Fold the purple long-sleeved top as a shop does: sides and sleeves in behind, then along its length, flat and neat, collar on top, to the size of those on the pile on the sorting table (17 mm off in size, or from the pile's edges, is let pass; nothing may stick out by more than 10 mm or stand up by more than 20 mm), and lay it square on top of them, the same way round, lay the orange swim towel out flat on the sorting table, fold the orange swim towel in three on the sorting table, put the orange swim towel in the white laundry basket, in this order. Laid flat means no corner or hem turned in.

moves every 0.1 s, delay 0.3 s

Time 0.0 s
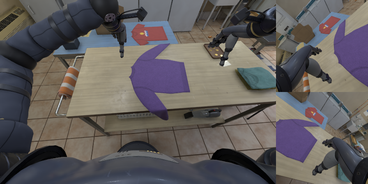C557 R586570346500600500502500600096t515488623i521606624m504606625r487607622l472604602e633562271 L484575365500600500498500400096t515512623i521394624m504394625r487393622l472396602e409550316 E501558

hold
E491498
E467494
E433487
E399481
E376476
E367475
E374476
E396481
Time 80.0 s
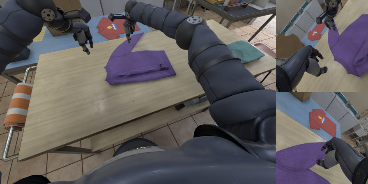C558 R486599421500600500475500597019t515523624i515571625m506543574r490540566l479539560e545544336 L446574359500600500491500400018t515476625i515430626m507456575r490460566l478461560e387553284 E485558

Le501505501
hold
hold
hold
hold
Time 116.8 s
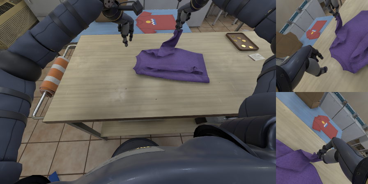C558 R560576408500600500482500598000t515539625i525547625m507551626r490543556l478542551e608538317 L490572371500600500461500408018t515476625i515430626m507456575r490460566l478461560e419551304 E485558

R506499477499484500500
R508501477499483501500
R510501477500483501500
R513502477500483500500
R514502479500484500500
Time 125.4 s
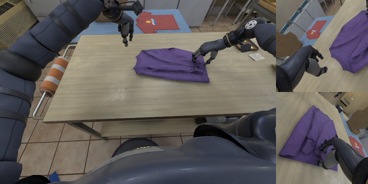C558 R591602366500600500406501535038t515520624i524574625m506573625r490540566l478539559e632549284 L490572371500600500461500408018t515476625i515430626m507456575r490460566l478461560e419551304 E485558

R502479502500505500500
R501479502500507500500
R500483504500511500500
R500487506500513500500
R501490509500514500500
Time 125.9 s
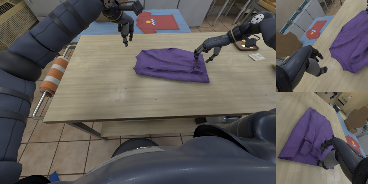C558 R592595366500600500409500540038t515520624i524574625m506573625r490540566l479539559e632548283 L490572371500600500461500408018t515476625i515430626m507456575r490460566l478461560e419551304 E485558

R501491511500515500500
R500492513501515500500
R500493514501515500500
R501495516500515500500
R501497518500514500500
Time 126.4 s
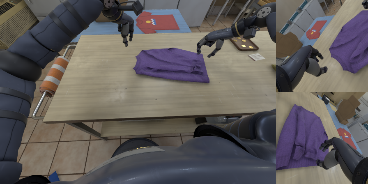C558 R592589370500600500420500560038t515520624i524574625m506573625r490540566l479539559e632548282 L490572371500600500461500408018t515476625i515430626m507456575r490460566l478461560e419551304 E485558

R501498516500511500500
R500499511500508500500
R500499505
hold
hold
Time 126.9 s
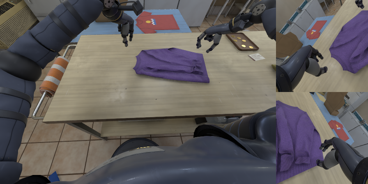C558 R593587379499600500439500579038t515520624i524574625m506573625r490540566l479539559e631548286 L490572371500600500461500408018t515476625i515430626m507456575r490460566l478461560e419551304 E485558

R500500500
hold
R498500501 L498500500 B500500499
R497500501 B500500497
R497500501 L497500499500499500500 B500500494
R496500502500499500500 L497500499 B500500492
R495499503 L495500499500499500500 B500500490
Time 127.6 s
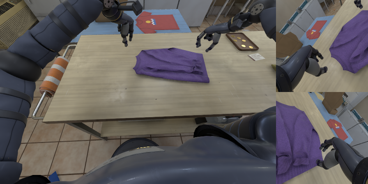C558 R592587380499600500440500580038t515520624i524574625m506573625r490540566l479539559e631548287 L490572371500600500461500408018t515476625i515430626m507456575r490460566l478461560e419551304 E485558

R492499504500499500500 L492500499500499500500 B500500488
R490500505500498500500 L490500499500498500500 B500500486
R487500506500498500500 L489499498500498500500 B500500484
R485500507500497500500 L487499498500497500500 B500500482
R484500508500497500500 L484500498500497500500 B500500481
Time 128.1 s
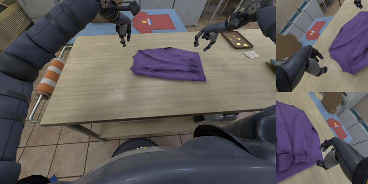C558 R589587382499600500439500579038t515520624i524574625m506573625r490540566l479539559e629548289 L487572370500600500463500407018t515476625i515430626m507456575r490460566l478461560e417551303 E485558

R482500509500497500500 L483500497500497500500 B500500480
R479500509500496500500 L481500497500496500500 B500500479
R477500510501496500500 L480500496500496500500 B500500477
R476500510501496500500 L479500496500496500500 B500500476
R475500510500496500500 L478500495500496500500 B500500476
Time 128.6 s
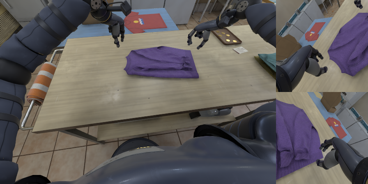C558 R582587386499600500435500576038t515520624i524574625m506573625r490540566l479539559e626548295 L480572369500600500467500406018t515476625i515430626m507456575r490460566l478461560e412552301 E485558

R474500510500496500500 L477500494499495500500 B500500476
R472500510500495500500 L476500494499495500500 B500500476
R471499510500495500500 L476500494500496500500 B500500476
R471499509500495500500 L476500493500496501500e482498488 B500500476
R472499508500495500500e486498516 L477500492500495500500 B500500476
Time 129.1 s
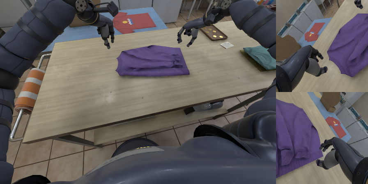C558 R567587392499600500429500570038t515520624i524574625m506573625r490540566l479539559e620548305 L468572367501600500476500403018t515476625i515430626m507456575r490460566l478461560e403553296 E485558

R473499508501496500500e484497515 L478499492500495500500 B500500477
R472500508501496500500e484498515 L478499492500495500500 B500500478
R472501507500495500500e482499515 L477500492499495500500 B500500479
R473499506500495500500 L479500492499496500500 B500500481
R475499505500496500500 L480500492500496500500 B500500482
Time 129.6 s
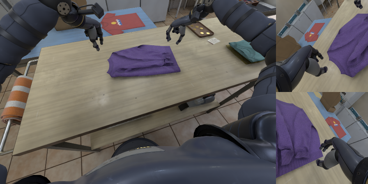C558 R554587396499600500423500564038t515520624i524574625m506573625r490540566l479539559e612548314 L457572363500600500483500401018t515476625i515430626m507456575r490460566l478461560e395553291 E485558

R476500505500497500500 L482500492500496500500 B500500484
R479500504500497500500 L483500492500497500500 B500500486
R480500504500497500500 L485500493500497500500 B500500488
R482500503501497500500 L486500494500497500500 B500500489
R484500502501497500500 L489500494500498500500 B500500491
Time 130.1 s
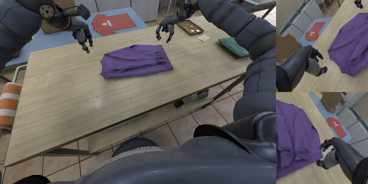C558 R539587400500600500418500558038t515520624i524574625m506573625r490540566l479539559e603548322 L445572359500600500492500400018t515476625i515430626m507456575r490460566l478461560e387554284 E485558

R488500501500498500500 L491500495500498500500 B500500494
R489499501500498500500 L492500496 B500500496
R491499501 L493500497500498500500
R493500501500499500500 L495499497
R495500501 L496499497
